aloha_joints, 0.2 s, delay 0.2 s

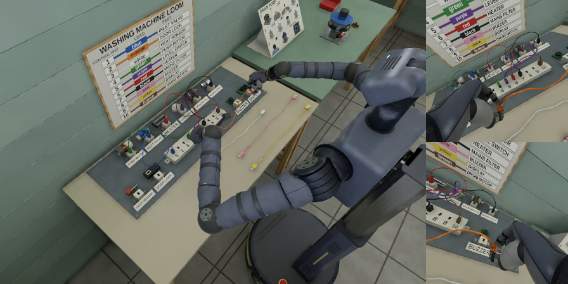R joints 59 40 -70 93 40 -60 59, 631 -161 161, 4 14 -99, 100 0 4, 5, tips 15 33 124, 16 60 125, 6 45 63, -11 42 56, -22 42 50. L joints 39 52 -49 109 43 -65 59, 550 219 157, -3 -27 -96, -99 -11 6, 5, tips 13 -32 125, 16 -60 126, 7 -45 62, -10 -43 56, -22 -42 50. Torso joints 784. Base. Camera -22 711 1194, 43 -40 -81, -66 -75 3
[0.673, 0.906, -0.849, 1.895, 0.745, -1.129, 1.036, 0.06, 0.013, -0.032, 0.125, 0.016, -0.060, 0.126, 0.007, -0.045, 0.062, -0.010, -0.043, 0.056, -0.022, -0.042, 0.050, 1.037, 0.702, -1.227, 1.623, 0.690, -1.048, 1.021, 0.05, 0.015, 0.033, 0.124, 0.016, 0.060, 0.125, 0.006, 0.045, 0.063, -0.011, 0.042, 0.056, -0.022, 0.042, 0.050, 0.784, 0.000, 0.000, 0.000]

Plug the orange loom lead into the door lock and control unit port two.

[0.608, 0.992, -0.795, 1.870, 0.876, -0.971, 0.976, 0.00, 0.015, -0.043, 0.122, 0.018, -0.049, 0.123, 0.006, -0.045, 0.062, -0.010, -0.043, 0.056, -0.022, -0.041, 0.051, 1.010, 0.670, -1.200, 1.626, 0.696, -1.029, 1.077, 0.00, 0.017, 0.051, 0.118, 0.019, 0.042, 0.119, 0.006, 0.044, 0.063, -0.011, 0.043, 0.056, -0.022, 0.041, 0.051, 0.784, 0.000, 0.000, 0.000]
